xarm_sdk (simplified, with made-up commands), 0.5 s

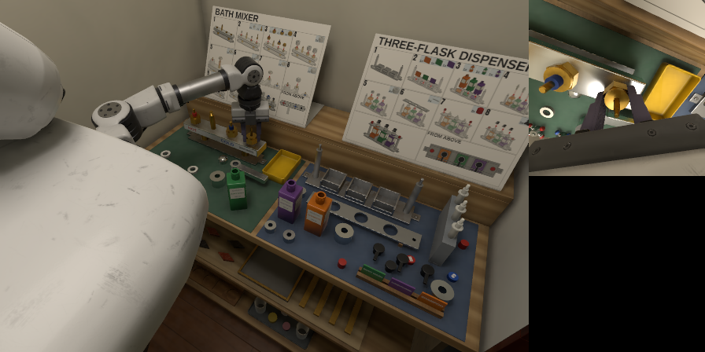R 798 48 91, 0 0 -100, 45 -89 0, 34. Camera 97 -315 676, 66 30 -69, 40 -91 -1
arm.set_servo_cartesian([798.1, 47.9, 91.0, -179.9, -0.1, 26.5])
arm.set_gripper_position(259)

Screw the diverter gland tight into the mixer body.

arm.set_servo_cartesian([798.1, 48.3, 90.9, -180.1, -0.1, -22.5])
arm.set_gripper_position(367)
